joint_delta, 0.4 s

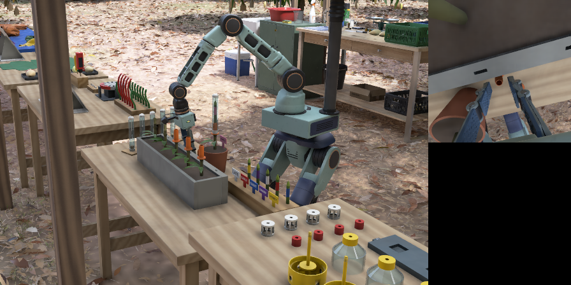R joints 33 44 4 101 -8 46 -9, 410 -236 772, -19 6 -98, -26 -97 0, 40. Torso joints 305. Camera 1863 1502 1550, -64 -70 -31, -74 67 1

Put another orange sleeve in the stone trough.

R497531496497497471503500
